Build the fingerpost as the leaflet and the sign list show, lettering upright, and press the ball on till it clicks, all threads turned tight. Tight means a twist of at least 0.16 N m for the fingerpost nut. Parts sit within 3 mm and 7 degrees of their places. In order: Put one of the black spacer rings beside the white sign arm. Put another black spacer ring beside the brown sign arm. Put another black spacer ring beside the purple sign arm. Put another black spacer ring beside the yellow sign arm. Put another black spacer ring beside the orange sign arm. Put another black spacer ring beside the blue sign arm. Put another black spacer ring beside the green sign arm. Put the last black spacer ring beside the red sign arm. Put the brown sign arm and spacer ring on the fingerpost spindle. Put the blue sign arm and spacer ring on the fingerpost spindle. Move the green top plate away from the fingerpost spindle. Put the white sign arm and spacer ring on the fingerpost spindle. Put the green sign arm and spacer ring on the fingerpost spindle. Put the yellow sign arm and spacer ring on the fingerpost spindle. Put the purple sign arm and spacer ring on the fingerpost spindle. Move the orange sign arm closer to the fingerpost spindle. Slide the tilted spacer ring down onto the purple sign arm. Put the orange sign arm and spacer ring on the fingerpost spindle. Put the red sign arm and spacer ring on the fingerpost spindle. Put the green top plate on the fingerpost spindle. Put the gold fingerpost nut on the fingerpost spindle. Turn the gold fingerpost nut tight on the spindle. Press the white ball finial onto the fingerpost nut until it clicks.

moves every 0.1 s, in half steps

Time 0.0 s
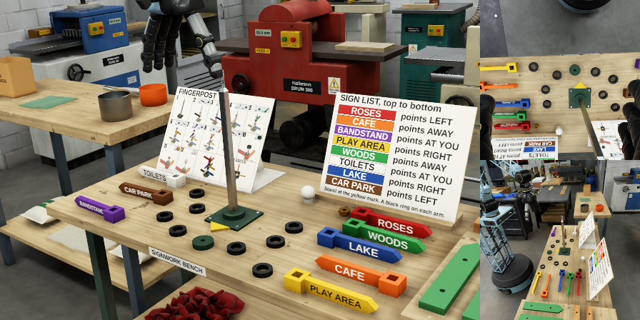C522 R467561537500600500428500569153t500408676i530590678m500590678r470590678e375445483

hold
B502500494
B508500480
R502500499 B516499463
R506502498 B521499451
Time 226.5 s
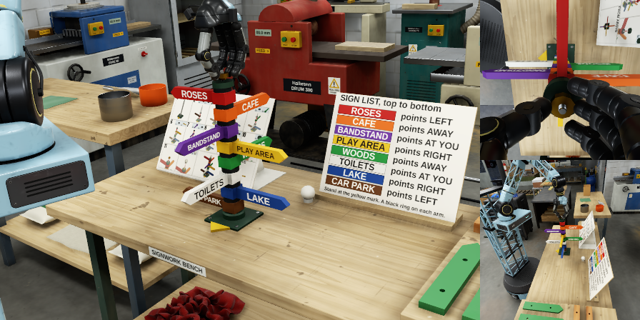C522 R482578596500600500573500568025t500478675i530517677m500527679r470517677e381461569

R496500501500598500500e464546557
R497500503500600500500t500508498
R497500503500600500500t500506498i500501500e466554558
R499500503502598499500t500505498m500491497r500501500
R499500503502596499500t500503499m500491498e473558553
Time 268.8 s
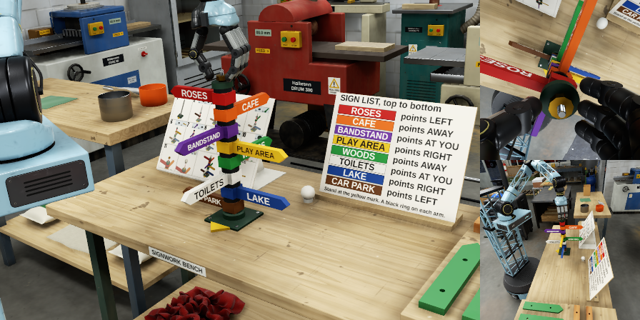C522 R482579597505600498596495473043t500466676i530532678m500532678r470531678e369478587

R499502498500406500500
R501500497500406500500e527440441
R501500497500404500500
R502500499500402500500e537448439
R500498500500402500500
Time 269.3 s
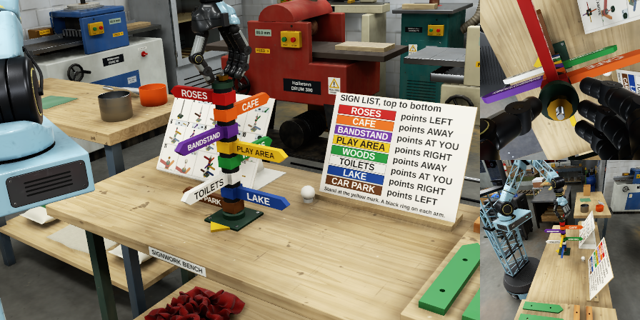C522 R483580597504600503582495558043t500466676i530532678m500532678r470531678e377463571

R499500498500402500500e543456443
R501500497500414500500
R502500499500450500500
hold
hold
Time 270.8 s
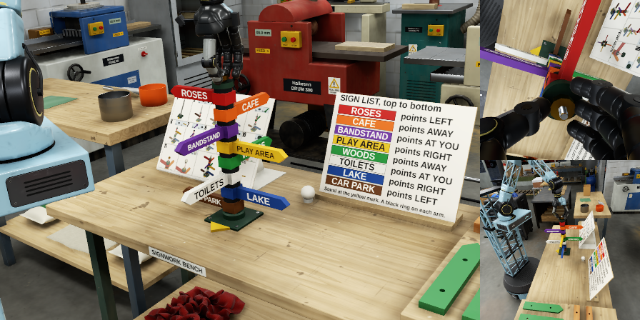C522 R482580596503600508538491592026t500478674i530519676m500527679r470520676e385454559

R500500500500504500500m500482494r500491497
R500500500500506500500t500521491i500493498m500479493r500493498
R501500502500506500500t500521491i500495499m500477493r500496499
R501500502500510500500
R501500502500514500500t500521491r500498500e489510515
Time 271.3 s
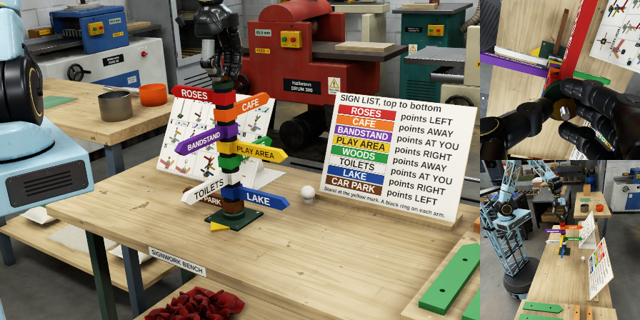C522 R482580596504600508544491590024t500481673i530508673m500528679r470509673e384454559

R501500502498518501500i500498500m500476492
R501500504498522501500
R501500504500528500500
R500500504500532500500
R500500504500538500500t500521491m500475492r500499500
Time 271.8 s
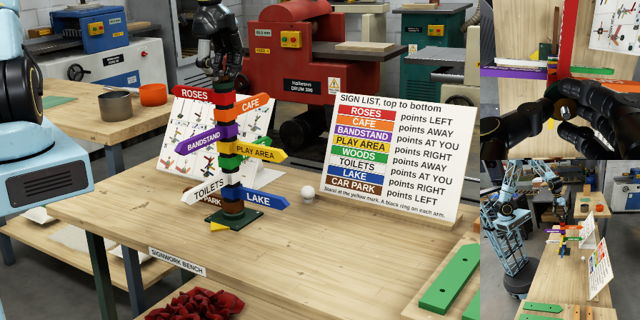C522 R482580596505600507561491578023t500481673i530506673m500528679r470508673e380457563

R500500504500542500500e472524534
R500500504500544500500
R502500506499544498500
R502500506500534500500
R502500506500524500500t500521491m500472491
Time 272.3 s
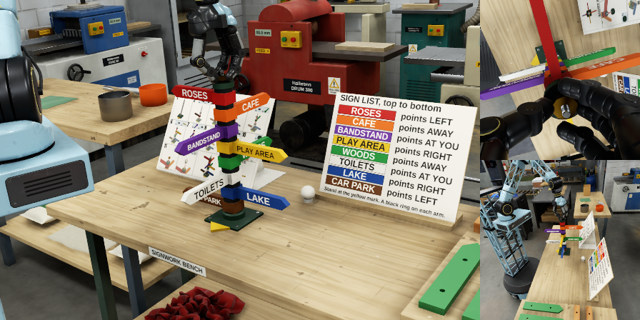C522 R482580596507600505584491553025t500481674i530506673m500529680r470507673e375462570

R500500506500518500500
R501500508500516500500
R501500508500516500500
R499500509500518500500
R500500511500528500500e484524525
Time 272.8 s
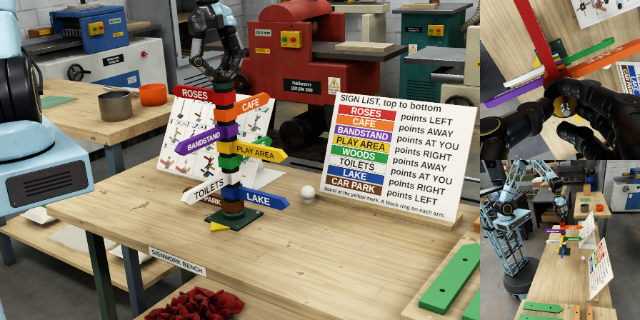C522 R482580595508600503591492540024t500481674i530506673m500528679r470507673e373464573

R500500511502536499500e480530533
R500500511502530499500
R501500508500522500500t500522491i500498500m500473490r500498500
R502500506500516500500
R502500506500516500500
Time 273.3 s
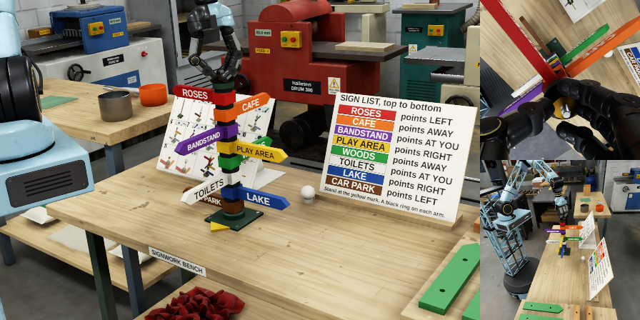C522 R481580596508600501598492518023t500481674i530505673m500528680r470506673e369470578

R502500506502516499500t500520491
R502500506502516499500t500518492i500501500r500501500
R501500504500526500500t500517493i500502501m500474491r500502501
R502500506500538500500t500516494
R502500506499544498500i500502501r500502501e486540535
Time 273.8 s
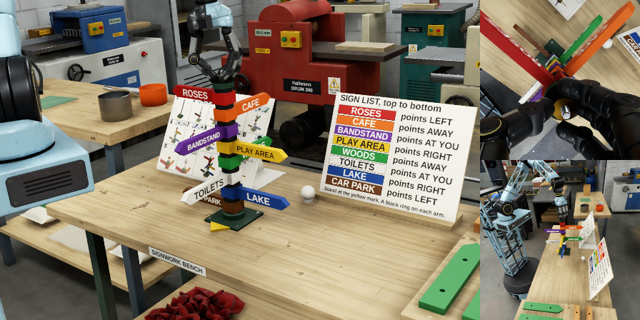C522 R481580597508600500600492497024t500481675i530506674m500528680r470507674e367473582

R503500501499544498500
R503502503500544500500t500516493m500475491
R503502501500544500500t500516493i500501500m500476491r500501500e492536531
R500500496500534500500t500515494m500475491
R500500494500524500500
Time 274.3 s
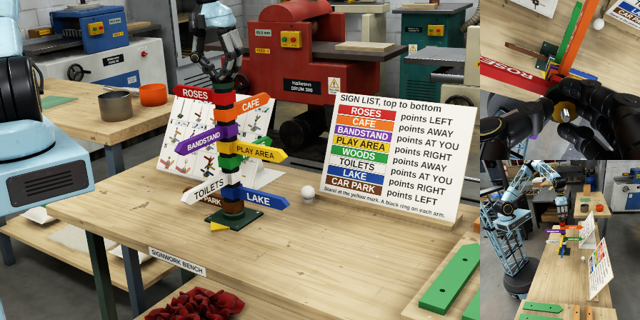C522 R482580598508600497592491463024t500481675i530507674m500528680r470508674e365482589

R499500492500518500500
R497500493500516500500
R497500493500516500500
R498500494498518501500
R499500496498528501500t500517493i500499500m500474491r500499500e495528521
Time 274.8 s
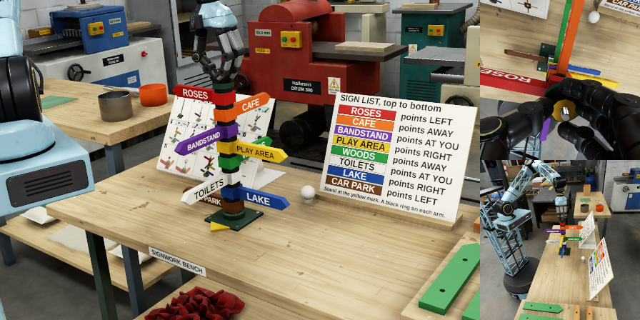C522 R482580598507600496586492450024t500480675i530507674m500528680r470509674e365484591

R499500498500538500500
R499500498500544500500
R501500497500544500500e499536526
R501500497500544500500
R501500497498544501500t500516494
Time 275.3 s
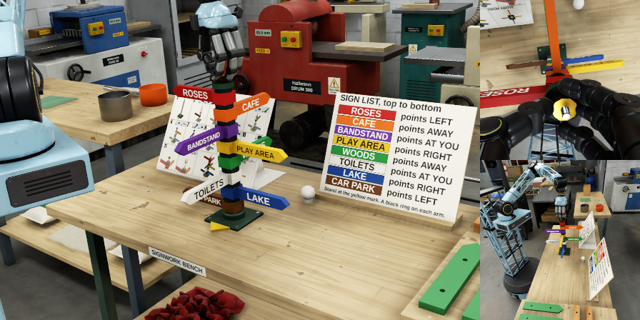C522 R482580598505600494563492423025t500481675i530507674m500528680r470508674e364493597

R502500499498546501500t500515494i500501500m500475492
R500502500500544500500
R500502500500534500500m500473491r500501501e502528516
R502502499500522500500
R504500499500516500500i500500501
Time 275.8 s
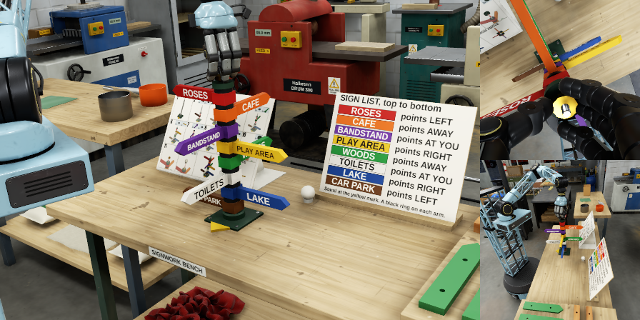C522 R482580598503600492535492407025t500480675i530507674m500528680r470508675e365499601

R504500499500514500500t500515495
R502502499500514500500
R502502499500514500500
Rt500514495i500501500m500475491
R500502500497504499500t500513495m500476492r500501500
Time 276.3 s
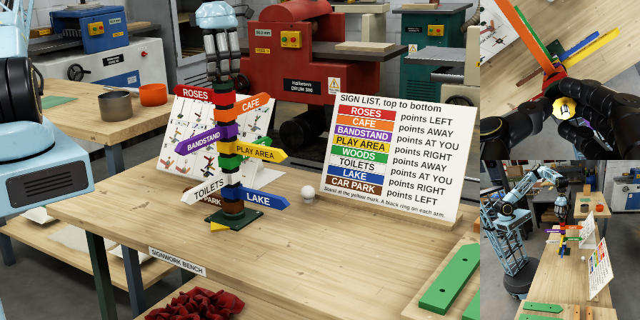C522 R482580598502600492525492403024t500480676i530508675m500527680r470509675e366500602

Rt500512495m500477492
Rt500512496i500501500
Rt500511496r500501500
R499500498500506500500t500512496
R500500500500512500500m500476492
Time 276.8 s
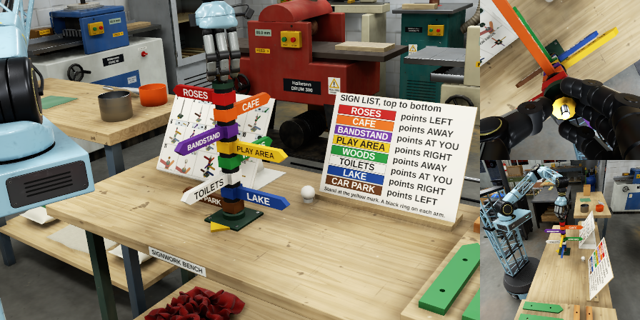C522 R482580598502600492523492403025t500480676i530509675m500527680r470510675e366501603

R500500500498518501500
R500500500498522501500t500513495i500499500r500499500e505520513
R500500500500528500500
R500500500500532500500
R500500500500536500500
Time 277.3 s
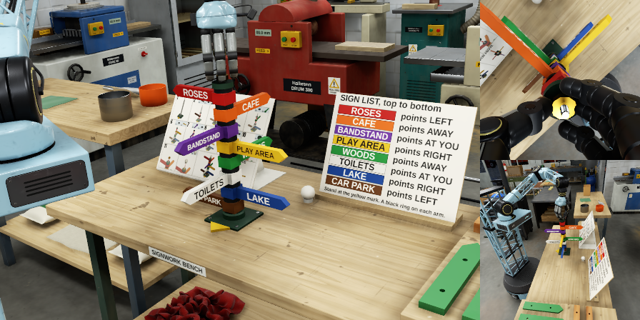C522 R483580598500600492501492400025t500480676i530508675m500527680r470509675e367504605

R500500500498538501500e508526514
R500500500498540501500i500501500m500478492r500501500
R500500500500498500500
Rt500513496m500476492
hold
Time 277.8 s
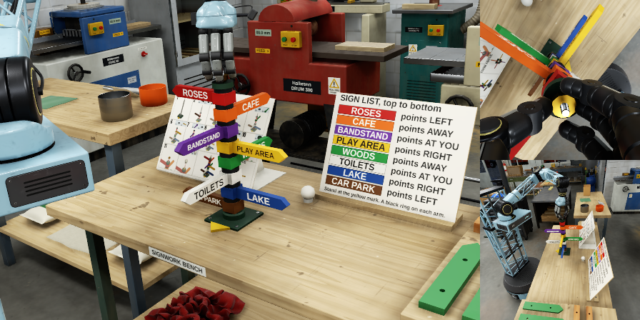C522 R482580598499600492489492401025t500479676i530509675m500528680r470510675e368506606

hold
hold
R502500499500506500500
R503500501500512500500
R504500500500512500500
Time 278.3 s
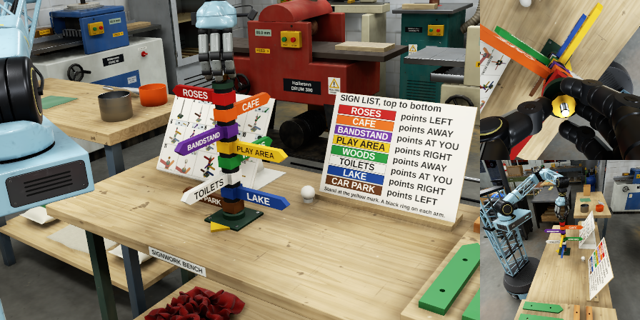C522 R483580598499600492485492402025t500479676i530509675m500528680r470510675e368506606

R504500499500510500500
R504500499500508500500
R504500499498506501500
R504500499497504499500
hold
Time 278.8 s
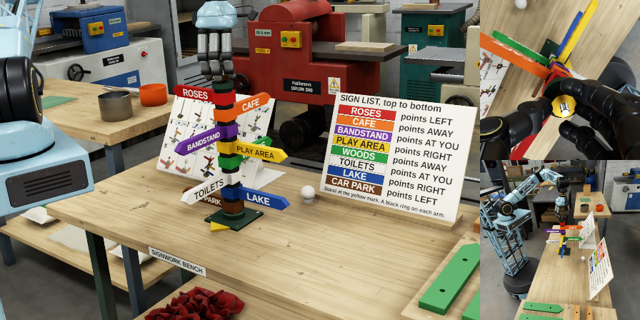C522 R483580598498600492478491403025t500479677i530509675m500528680r470510675e369507607

Rt500511496m500477492
R504500499500500500500
Ri500501501
hold
Rt500515494i500499500m500475491r500499500
Rt500523489i500494497m500471489r500494498
Rt500525489i500493497m500470489
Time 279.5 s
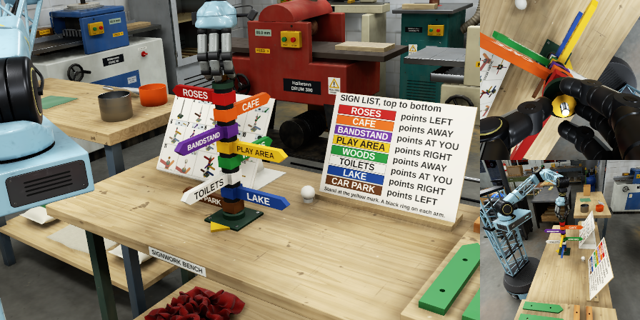C522 R482580598498600492478492403025t500480676i530507674m500528680r470508674e368507607

Rr500494498
Ri500497499m500469488
R503500497500502500500
R503500497500504500500
R505500496498508501500
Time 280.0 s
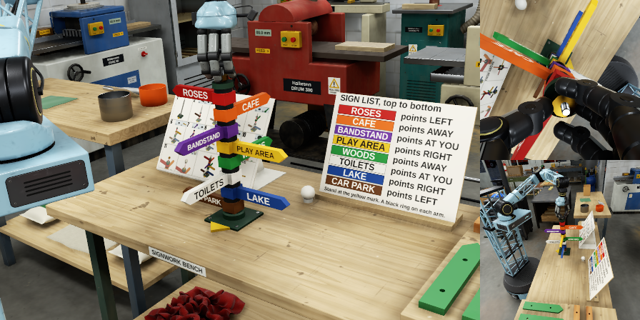C522 R482580598498600493476492403024t500480676i530503673m500528680r470503673e368507607

R505500496498508501500e505512507
R505500496500510500500
R505500496500510500500
hold
R505500496497502499500
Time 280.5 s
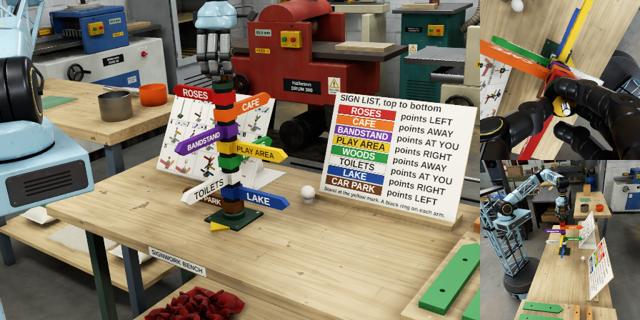C522 R482580599497600493470492405024t500481676i530503673m500528680r470503673e369509607

hold
hold
R505500496498504501500t500524489i500499500m500468488
R505500496498508501500
R503500497498510501500
